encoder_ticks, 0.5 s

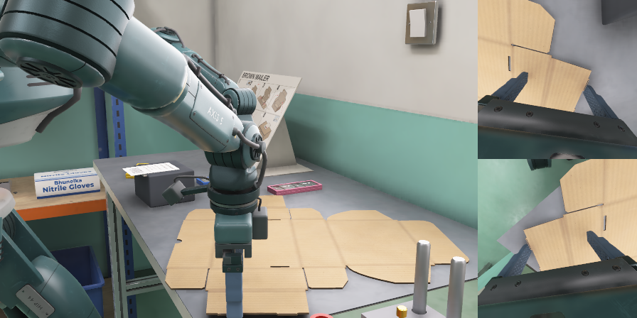R joints 95 41 -122 108 87 -56 66, 415 -160 25, 0 11 -99, 1 99 11, 110. L joints 88 59 -112 106 86 -63 47, 420 267 25, 0 -11 -99, 1 99 -11, 110. Torso joints 340. Base. Camera 429 -825 358, -1 97 -22, 100 1 -1
3127,2515,665,3277,3042,1412,2803,110,3044,2721,774,3258,3026,1336,2580,110,340,0,0,2048

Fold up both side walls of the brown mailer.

3148,2446,687,3247,3086,1400,2820,110,3082,2720,774,3238,3068,1315,2547,110,340,0,0,2048
